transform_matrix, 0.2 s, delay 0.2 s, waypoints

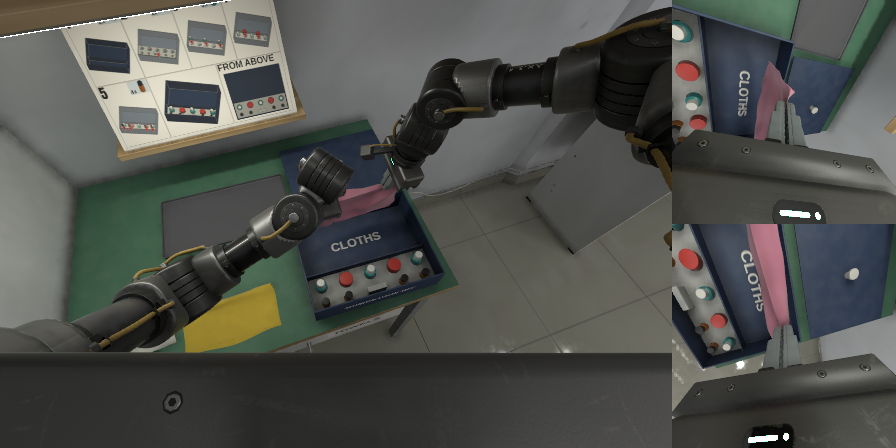R 578 -123 217, 16 16 -97, 93 31 21, 2. L 524 35 217, 38 9 -92, 87 29 39, 2. Base. Head 0 60. Camera 117 -2 820, 50 0 -87, 0 -100 0
right matrix: -0.336 0.927 0.165 0.578 0.937 0.310 0.161 -0.123 0.098 0.208 -0.973 0.217; gripper: 0.002
left matrix: -0.302 0.874 0.381 0.524 0.953 0.291 0.089 0.035 -0.033 0.390 -0.920 0.217; gripper: 0.002
base: 0.000 0.000 0.000
head: 0.001 1.046

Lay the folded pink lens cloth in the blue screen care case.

right matrix: -0.335 0.928 0.165 0.580 0.937 0.310 0.159 -0.119 0.096 0.207 -0.974 0.217; gripper: 0.001
left matrix: -0.301 0.874 0.381 0.525 0.953 0.291 0.087 0.037 -0.035 0.389 -0.921 0.217; gripper: 0.000
base: 0.000 0.000 -0.025
head: 0.003 1.046
